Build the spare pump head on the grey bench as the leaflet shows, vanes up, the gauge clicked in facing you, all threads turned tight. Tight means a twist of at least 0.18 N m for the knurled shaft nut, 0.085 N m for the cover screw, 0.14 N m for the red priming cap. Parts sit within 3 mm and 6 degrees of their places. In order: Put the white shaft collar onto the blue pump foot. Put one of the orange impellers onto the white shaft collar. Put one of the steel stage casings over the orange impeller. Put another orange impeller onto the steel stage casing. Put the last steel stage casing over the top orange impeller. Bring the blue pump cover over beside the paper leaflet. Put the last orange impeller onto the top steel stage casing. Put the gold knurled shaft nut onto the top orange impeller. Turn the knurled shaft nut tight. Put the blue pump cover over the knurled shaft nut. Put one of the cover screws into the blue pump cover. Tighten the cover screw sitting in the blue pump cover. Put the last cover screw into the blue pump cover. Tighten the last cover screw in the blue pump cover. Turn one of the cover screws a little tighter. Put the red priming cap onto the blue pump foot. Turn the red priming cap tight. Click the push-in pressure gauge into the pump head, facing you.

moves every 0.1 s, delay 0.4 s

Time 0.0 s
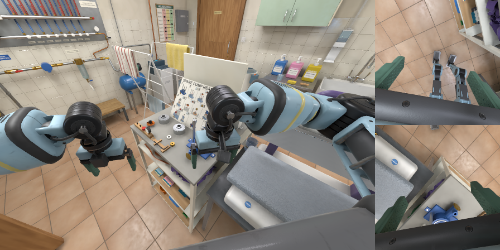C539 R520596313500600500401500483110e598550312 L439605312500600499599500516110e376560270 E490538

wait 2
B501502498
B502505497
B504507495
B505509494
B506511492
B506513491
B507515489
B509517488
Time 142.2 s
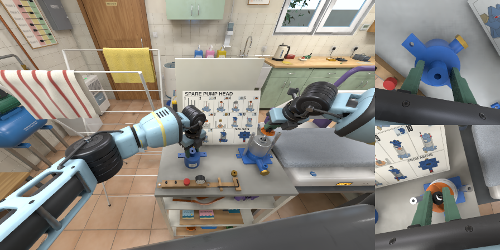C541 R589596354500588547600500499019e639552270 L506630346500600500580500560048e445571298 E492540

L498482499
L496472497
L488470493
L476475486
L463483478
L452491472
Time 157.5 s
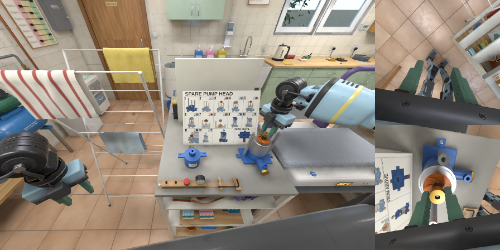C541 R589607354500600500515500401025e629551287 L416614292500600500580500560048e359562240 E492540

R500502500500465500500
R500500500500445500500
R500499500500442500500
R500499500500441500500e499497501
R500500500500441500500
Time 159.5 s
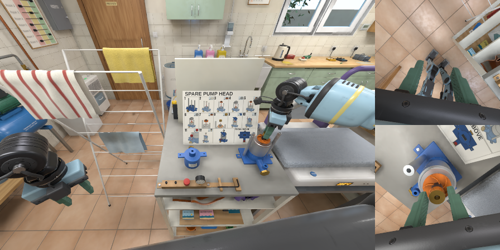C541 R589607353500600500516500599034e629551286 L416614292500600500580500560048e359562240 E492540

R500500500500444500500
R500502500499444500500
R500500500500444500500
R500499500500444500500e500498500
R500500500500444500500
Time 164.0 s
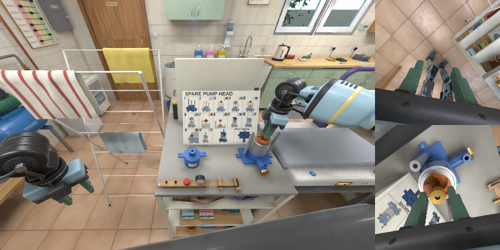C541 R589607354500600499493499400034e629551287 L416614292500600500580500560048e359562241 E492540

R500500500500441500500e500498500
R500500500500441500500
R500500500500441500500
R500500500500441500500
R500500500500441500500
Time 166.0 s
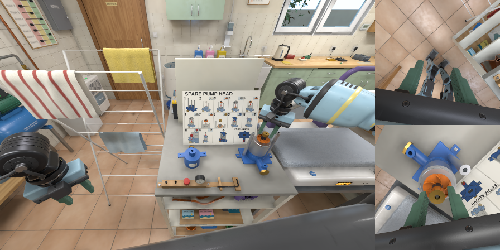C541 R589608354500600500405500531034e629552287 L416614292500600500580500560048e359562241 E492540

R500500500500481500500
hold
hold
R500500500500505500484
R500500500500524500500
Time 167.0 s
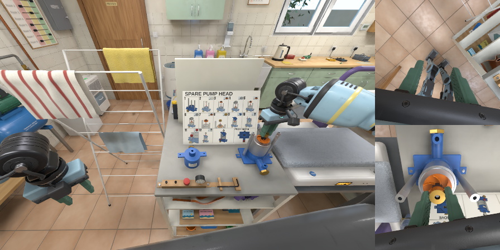C541 R589607354500600500400500507025e629552286 L416614292500600500580500560048e359561240 E492540

R500500500500556500500
R500500500500556500500e500497500
R500500500500556500500
R499500500500556500500
R499500500500556500500
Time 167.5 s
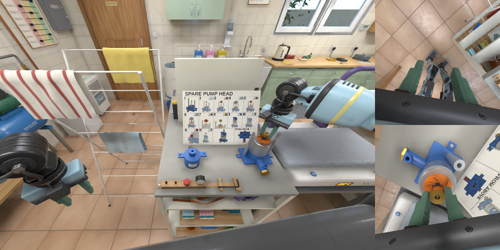C541 R589607353500600500448500585025e629552286 L416614291500600500580500560048e359562240 E492540

R499500500500556500500
R500500500500557500500e499497500
R500500500500558500500
R500500500500559500500
R500500500500559500500
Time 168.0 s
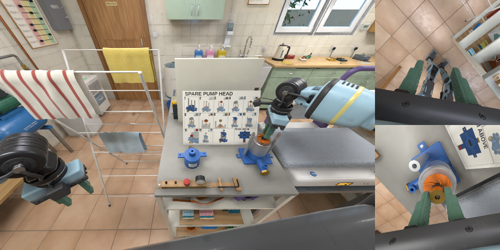C541 R589607353500600500549500587025e629552286 L416614291500600500580500560048e359562240 E492540

R500500500500558500500
R500500500500557500500
R500500500500557500500e500497500
R500500500500558500500
R500500500500558500500
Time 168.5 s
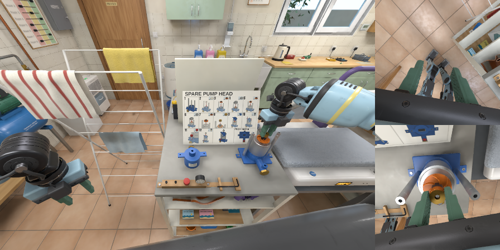C541 R589608354501600500600499495025e629552287 L416614292500600500580500560048e359562241 E492540

R500500500500559500500
R500500500500559500500
R500500500500557500500e500497500
R500500500500557500500
R500500500500558500500
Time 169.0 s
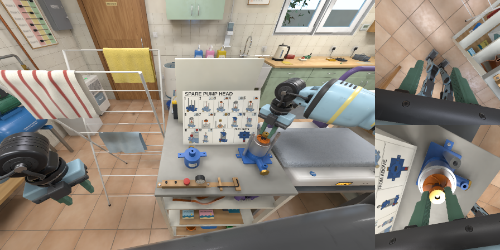C541 R589608354500600499531499405025e629552287 L416614292500600500580500560048e359562240 E492540

R500500500500543500510
R500500500500499500509
R500500500500460500500
R500500500500444500500
R500500500500441500500e500497500
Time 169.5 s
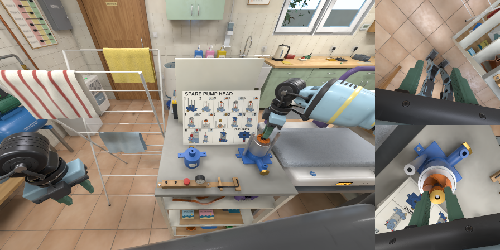C541 R589608354500600500446500416034e629552287 L416614292500600500580500560048e359562240 E492540

R500500500500441500500
R500500500500441500500
R500500500500441500500
R500500500500441500500
R500500500500441500500
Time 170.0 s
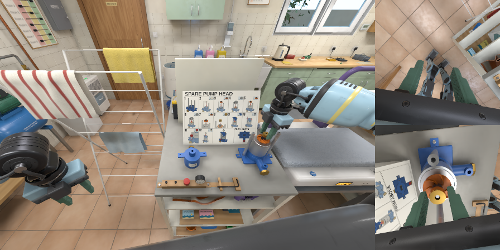C541 R589608354500600499536499407034e629551287 L416614292500600500580500560048e359562240 E492540

R500500500500441500500e501497499
R500500500501441500500
R500500500500441500500
R500500500500441500500
R500500500500442500500
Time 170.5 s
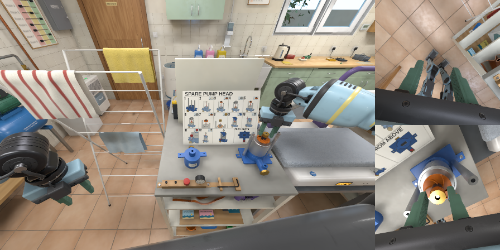C541 R589608354501600500600499503034e629551287 L416614292500600500580500560048e359562240 E492540

R501500500500443500500
R500500500500443500500e500497499
R500500500500444500500
R500499500500444500500
R500501500499444500500
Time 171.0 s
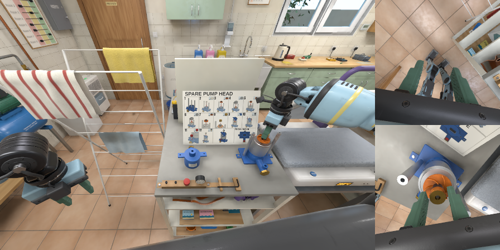C541 R589608353501600500552499585034e629552286 L416614292500600500580500560048e359562240 E492540

R500500501500444500500
R500500500500444500500
R500500499500444500500e500498500
R500500500500444500500
R500500500500444500500
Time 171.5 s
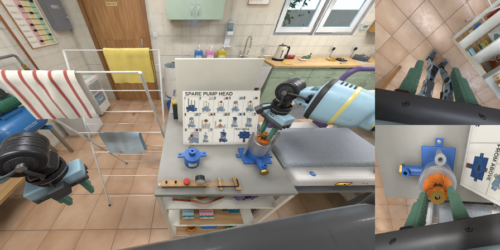C541 R589608354500600500451500587034e629552287 L416614292500600500580500560048e359562241 E492540

R500500500500444500500
R500500500500444500500
R500500500500459500500
R500500500500481500500
R500500500
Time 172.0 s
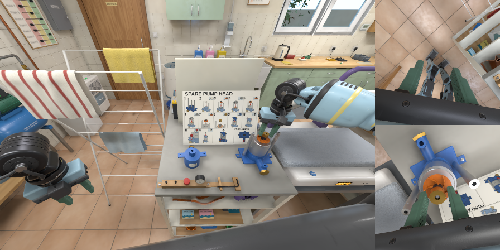C541 R589608354499600500400499499034e629552287 L416614292500600500580500560048e359562241 E492540

hold
R500500500500501500484
R500500500500515500500e500496501
R500500500500538500500
R500500500500552500500
R500500500500555500500
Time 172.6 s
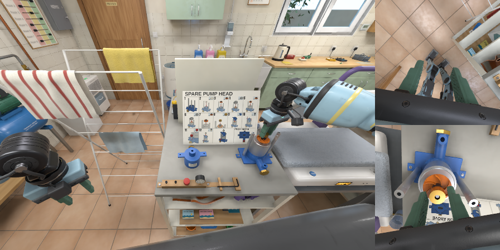C541 R589608354499600500407499462034e629553287 L416614292500600500580500560048e359562241 E492540

R500500500500556500500
R500500500500557500500e500498500
R500500500500556500500
R500500500500556500500
R500500500500556500500
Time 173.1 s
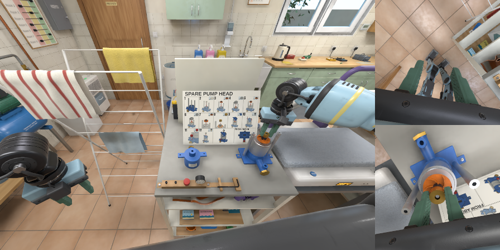C541 R589608354500600500408499539025e629552286 L416614292500600500580500560048e359562240 E492540

R500500500500556500500
R500500500500556501500e500497500
R500500500500556501500
R500500500500556500500
R500500500500556500500
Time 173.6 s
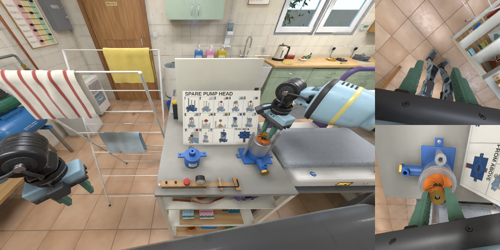C541 R589608354500600501501499600025e629552286 L416614292500600500580500560048e359562240 E492540

R500500500500556500500
R500500500500557500500e499498501
R500500500500559500500
R500500500500559500500
R500500500500559500500
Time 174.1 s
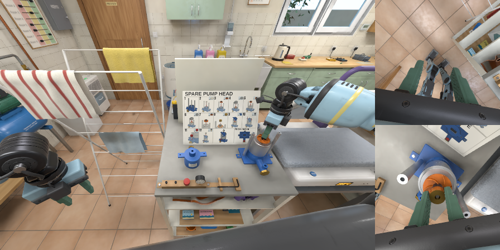C541 R589608354500600500588499548025e629552286 L416614292500600500580500560048e359562240 E492540

R500500500500559500500e500498500
R500500500500559500500
R500500500500559500500
R500500500500559500500
R500500500500559500500
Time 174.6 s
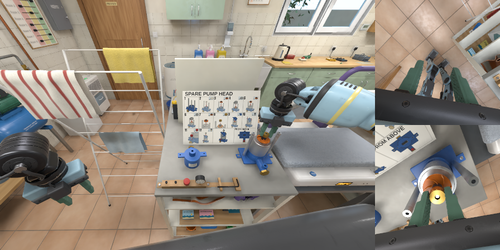C541 R589608354501600500588499452025e629552287 L416614292500600500580500560048e359562240 E492540

R500500500500559500500e500497500
R500500500500559500500
R500500500500553500510
R500500500500514500509
R500500500500469500500
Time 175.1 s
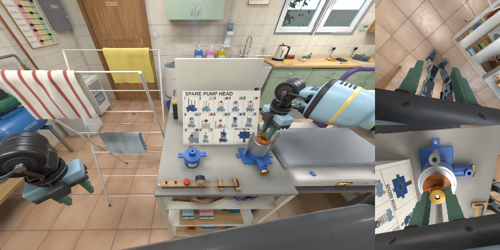C541 R589608354500600499484499401025e629551287 L416614292500600500580500560048e359562240 E492540

R500500500500447500500
R500500500500442500500e500498500
R500500500500441500500
R500500500500441500500
R500500500500442500500
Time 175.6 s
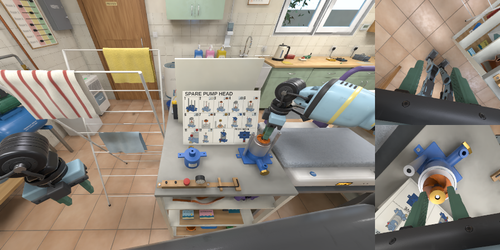C541 R589608354500600499485499401034e629552287 L416614292500600500580500560048e359562240 E492540

R500500500500442500500
R500500500500442500500e501498499
R500500500500442500500
R500500500500442500500
R500500500500442500500
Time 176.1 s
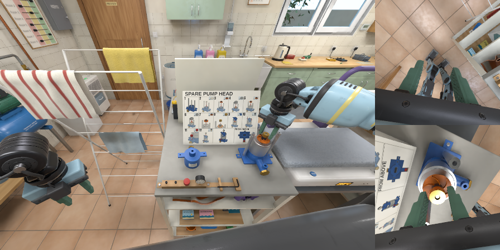C541 R589608354501600500575499434034e629552287 L416614292500600500580500560048e359562240 E492540

R500500500500442500500
R500500500500441500500e500498499
R500500500500441500500
R500500500500442501500
R500502500500442500500
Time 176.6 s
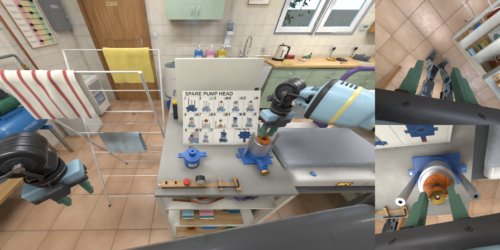C541 R589608353501600500593499537034e629552286 L416614292500600500580500560048e359562240 E492540

R500500501500442500500
R500499500500442500500e500497500
R500499500500442500500
R500499500500442500500
R500501500500444500500
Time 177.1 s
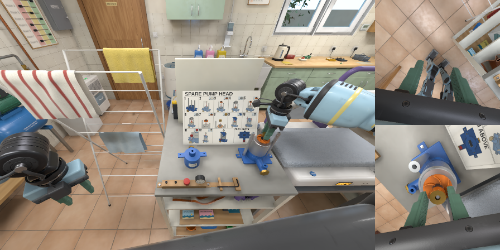C541 R589608354500600501509499600034e629552287 L416614292500600500580500560048e359562240 E492540

R500501500500464500500
R500500500500487500500
hold
hold
R500500500500524500484
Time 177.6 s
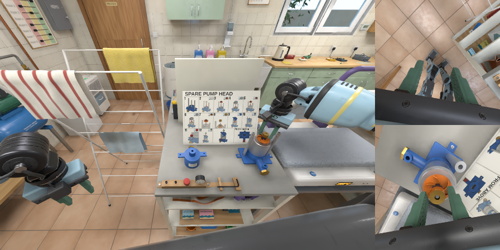C541 R589608354499600500416499555034e629552286 L416614292500600500580500560048e359562240 E492540

R500500500500548500500
R500500500500556500500e500497500
R500500500500556500500
R500500500500557500500
R500500500500557500500
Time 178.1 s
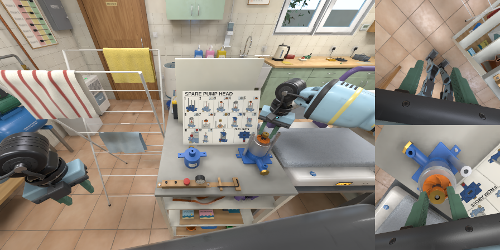C541 R589608354500600500439499579025e629553287 L416614292500600500580500560048e359562240 E492540

R500500500500556500500
R500500500500557500500e500497500
R500500500500557500500
R500500500500557500500
R500500500500556500500
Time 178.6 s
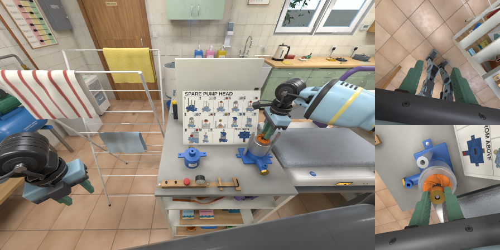C541 R589608354500600500530499595024e629552287 L416614292500600500580500560048e359562240 E492540

R500500500500556500500
R500500500500557500500
R500500500500557500500e500497500
R500500500500557500500
R500500500500557500500
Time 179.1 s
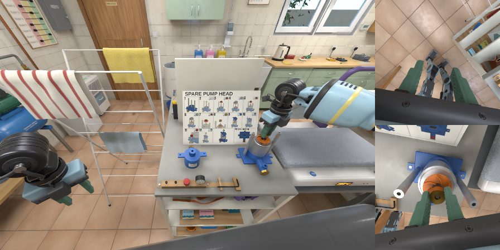C541 R589608354501600500600499509024e629552287 L416614292500600500580500560048e359562240 E492540

R500500500500556500500
R500500500500552500500
R500500500500533500500
R500500500500513500500
hold
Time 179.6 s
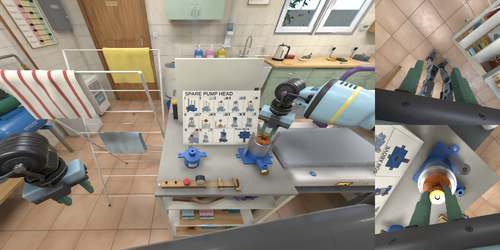C541 R589608354500600500564500423024e629552287 L416614292500600500580500560048e359562240 E492540

hold
R500500500500501500516
hold
hold
hold
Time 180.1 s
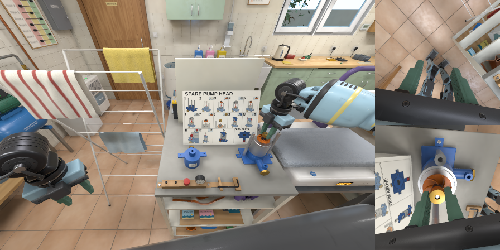C541 R589608354500600500530500405024e629552287 L416614292500600500580500560048e359562240 E492540

R500499500
R500493500
R498487500500499500500
R489482499500495500500e497491503
R477482498500489500500e493490508
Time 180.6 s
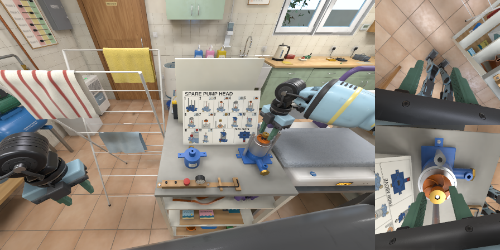C541 R589608354500600500529500404040e629552287 L416614292500600500580500560048e359562240 E492540

R461490496500480500500
R448502495500473500516
R440508494500470500500
R437510494500468500500
R435511494500467500500
